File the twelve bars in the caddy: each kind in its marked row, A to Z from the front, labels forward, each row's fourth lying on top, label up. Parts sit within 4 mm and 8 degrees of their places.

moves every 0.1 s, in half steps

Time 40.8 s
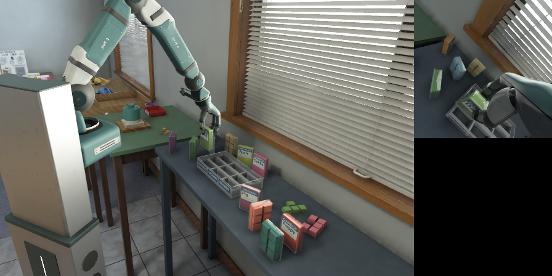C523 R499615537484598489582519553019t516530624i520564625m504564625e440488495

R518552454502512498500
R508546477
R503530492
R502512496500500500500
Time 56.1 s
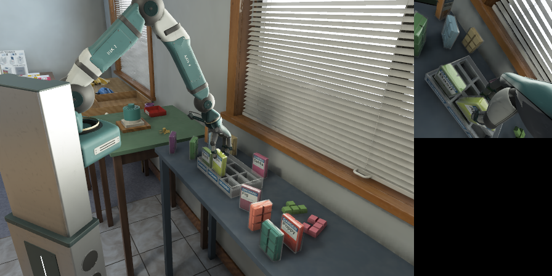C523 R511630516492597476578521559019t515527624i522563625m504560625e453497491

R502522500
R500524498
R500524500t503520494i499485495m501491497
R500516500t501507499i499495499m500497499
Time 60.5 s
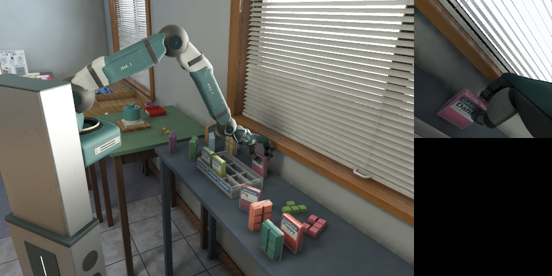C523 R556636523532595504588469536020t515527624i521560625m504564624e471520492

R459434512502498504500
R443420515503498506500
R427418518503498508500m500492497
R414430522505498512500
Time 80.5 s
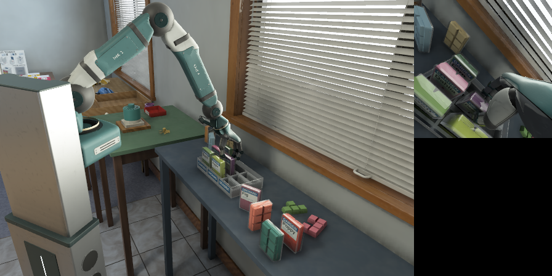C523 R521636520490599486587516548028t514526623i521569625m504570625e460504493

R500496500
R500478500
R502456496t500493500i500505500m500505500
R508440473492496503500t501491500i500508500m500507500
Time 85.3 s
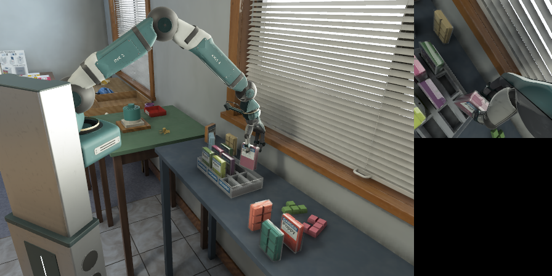C523 R541620512483594470576532556020t515529623i522563625m504564625e464507487

R455502584519522490500
R450506567517520490500
R459514542513514493500
R478518522
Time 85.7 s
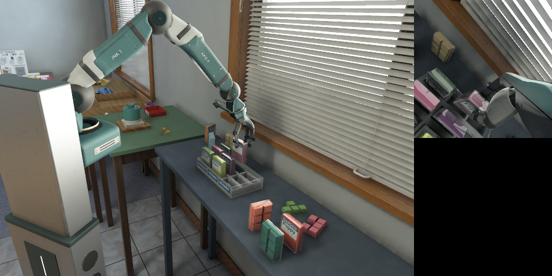C523 R533622524485597482584522549020t516529623i522563625m504564624e459503492

R491514511502502500500
hold
hold
hold
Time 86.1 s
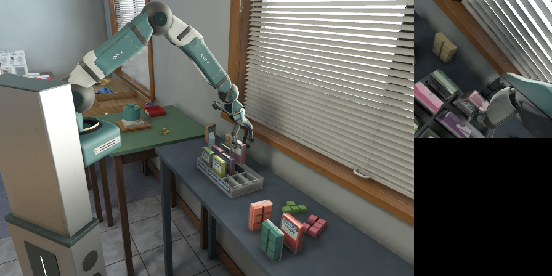C523 R532624525485597483584522549020t516529623i522563625m504564624e459504493

R502510498502504502500
R504522496502508504500
R504524496
R502522498500504502500
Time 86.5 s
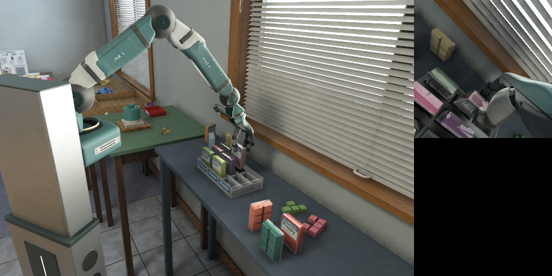C523 R532628525483597484586523546020t516529623i522563625m504564624e461506493

R500520500
R500518500
R500520500
R500522500
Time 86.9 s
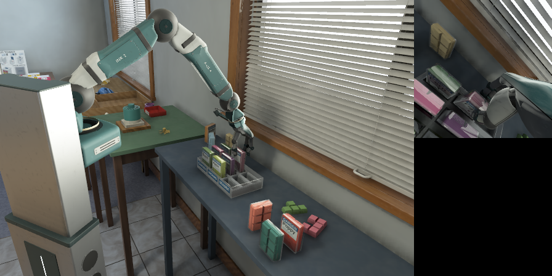C523 R532631525482597484586523545020t516529623i522563625m504564624e463509494

R500524500
R498524500t502518495i498486495m500493497
R500516500t500506499i499495499m500498499
Rt500499500i500501500m500501500
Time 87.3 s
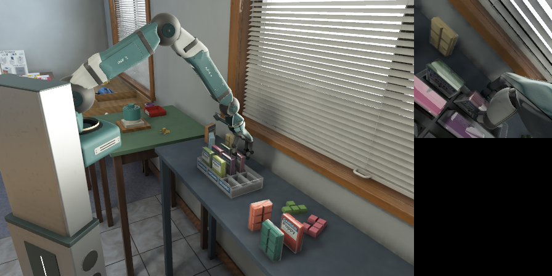C523 R533636525482597484586523546021t516528624i521564625m504564624e465512495

Rt500497500i501503500m500504500
R500500500t500496500i501505500m500505500
hold
hold
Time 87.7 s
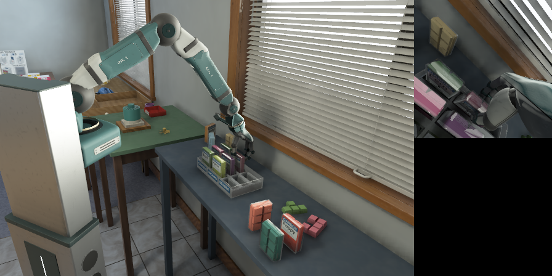C523 R533636525482597484586523546029t516524624i522568625m504569625e465512495

R498480502498496500500i500503500m500501500
R495458508496490500500t500494500i499507500m500506500
R486440525490470499500t500491501i499510500m500510501
R477438540482448500500
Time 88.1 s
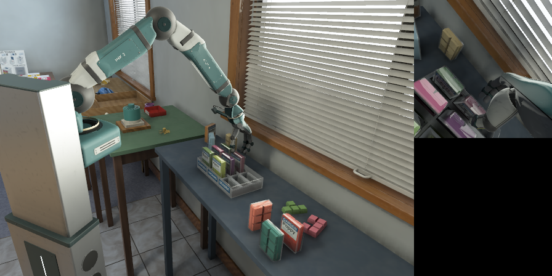C523 R531629527484597479581524553040t516519624i522574625m504574625e462507495

R472446551478434500500
R471458555476430500500m500502500
R469468555476428500500
R469476555478428500500
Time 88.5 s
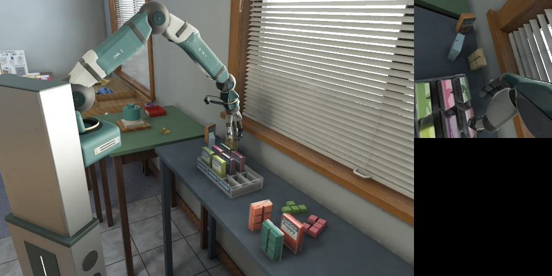C523 R525618538504590458542537583050t516515625i521579625m504579625e456503500

R469484555480428500500
R468488553480428500500
R466494551482428500500
R466496551482428500500
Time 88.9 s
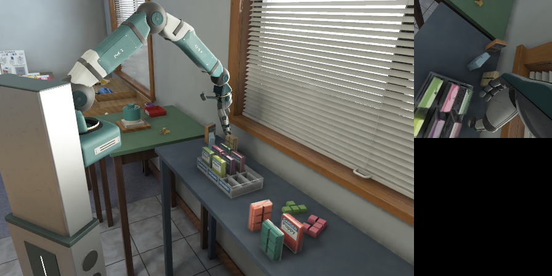C523 R520616549529584453496550587050t516514625i521579625m504580625e452504506

R468498549482428500500
R468498549484428499500
R468500549484428499500
R468502547484426499500
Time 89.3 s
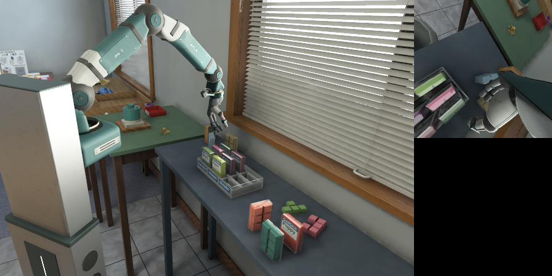C523 R514615559551578465455559566050t516514625i521579625m504580625e449505512

R470504547486426499500
R470506547486426501500
R470510547486428501500
R472512547488428501500
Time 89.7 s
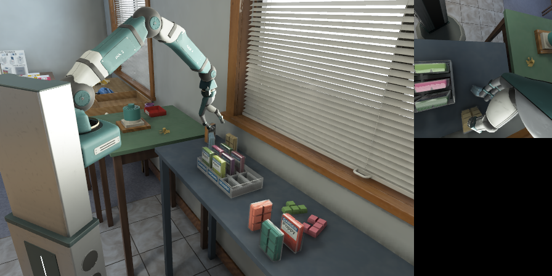C523 R509617569563576486430564533050t516514625i521579625m504580625e446508518

R474516544490430501500
R475520538490438503500
R484524529492454503500
R489526517496472502500
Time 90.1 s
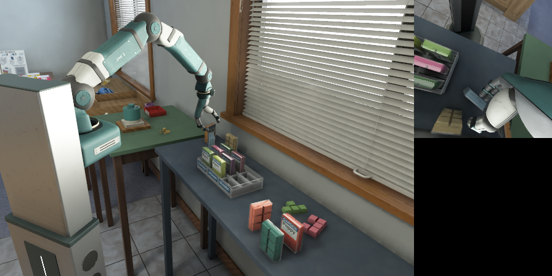C523 R504621578563577510423563493050t516514625i521579625m504580625e445512523

R497516508500488500500
hold
R500500500
hold
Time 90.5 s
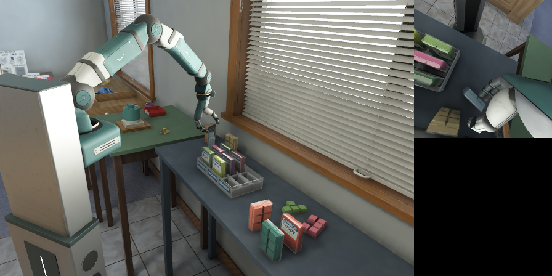C523 R503623579562577512423563491050t516514625i521579625m504580625e445513524

R500504500
R500520500
R502538500
R502554500
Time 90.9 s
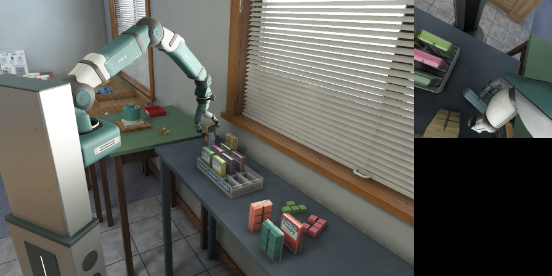C523 R503628579562577512423563491050t516514625i521579625m504580625e446515525

R500560500t499506500i500495500m500495500
R500554500
R500542500500500500500i500495500m500495500
R500524498t500505500i500495500m500495500
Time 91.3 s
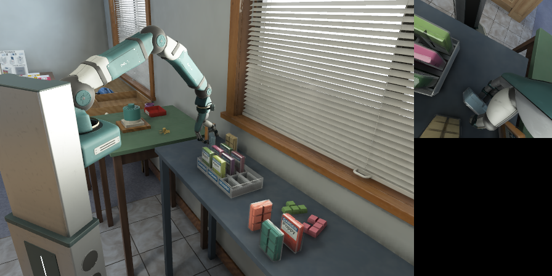C523 R503639579562577512423563491039t515520625i521574625m504574625e449522527

Rt500505500i500495500m500495500
Rt500501500i500501500m500495500
Rt501505499i500497499m500499499
Rt501516496i499490497m500496498
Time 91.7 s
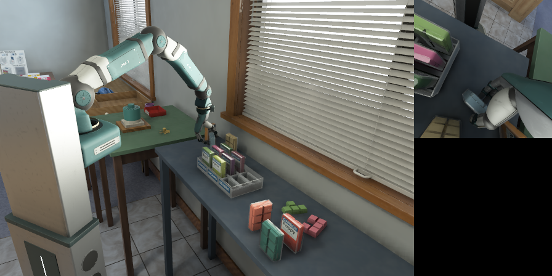C523 R503639579562577512423563491035t515522625i521572625m504572625e449523527

Rt502526492i499483496m500493497
R500500500t502526491i499483495m500492497
Rt502520493i500484496m500491498
Rt502518494m500490497
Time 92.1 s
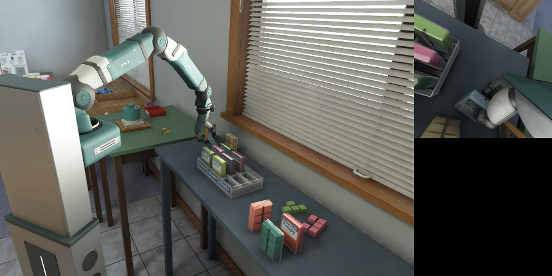C523 R504639579562577512423563491019t516533622i521567624m504568624e449523527

Ri499483495
R500496500t502520493i499483494m501490497
R500478498500502500500t502522492
R501456494500506500500
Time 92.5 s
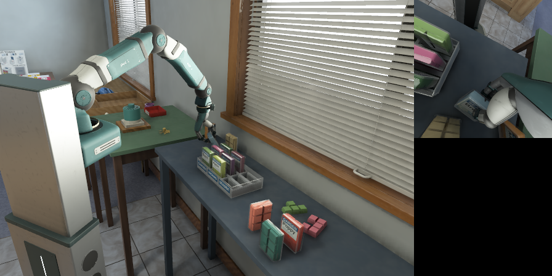C523 R504636579562577511423563492019t516532623i521565624m505567624e449522527

R504434480502520500500
R507418463506534497500
R512408451508546497500
R513408443508554497500
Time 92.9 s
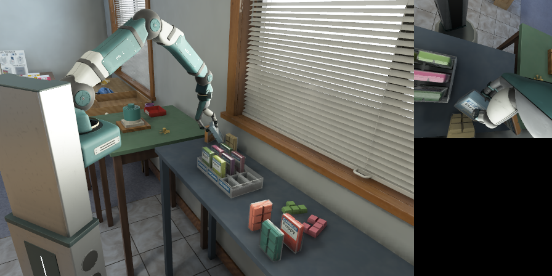C523 R505622572565576500424564511019t516532623i521565624m505567624e446509520

R516418434510564499500
R518428428512568499500
R520442424512572499500
R522454426514572499500
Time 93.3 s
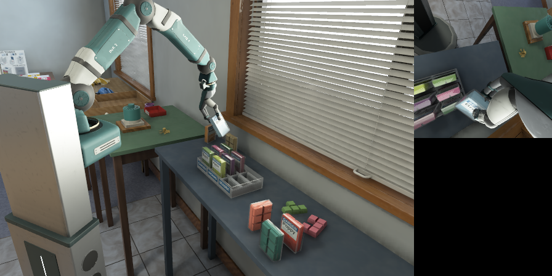C523 R509605554558577473444562555019t516532623i521565624m505567624e443497508

R522468426514572499500
R524476426516572499500
R523484424516572499500
R521488424516572501500
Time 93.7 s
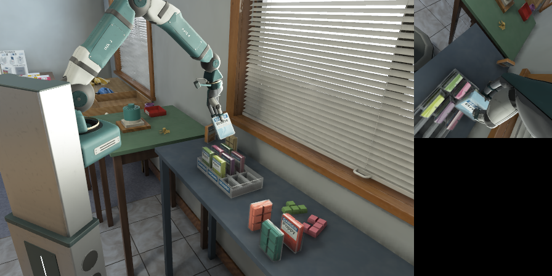C523 R512601540543580457476555580019t516532623i521565624m505567624e442491499

R521490424516572501500
R524492426518572498500
R523494424518572498500
R521496422518570498500
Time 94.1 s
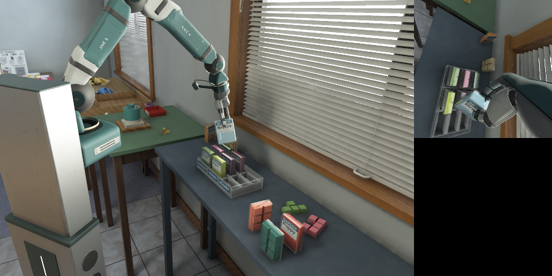C523 R516600522515587452527543586019t516532623i521565624m505567624e441488491

R523496422520570498500
R523500422520570498500
R521508420522570496500
R519518422522568496500
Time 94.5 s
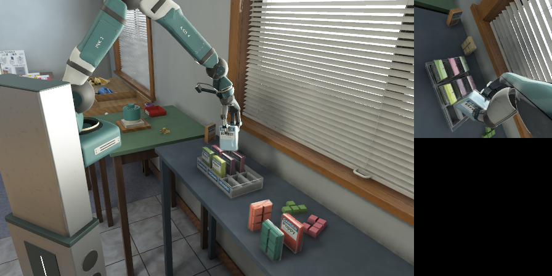C523 R520601507495593464568530567019t516532623i521565624m505567624e442486483

R518540428520560496500
R515564440516548497500
R509580463510530499500
R504582482504514500500
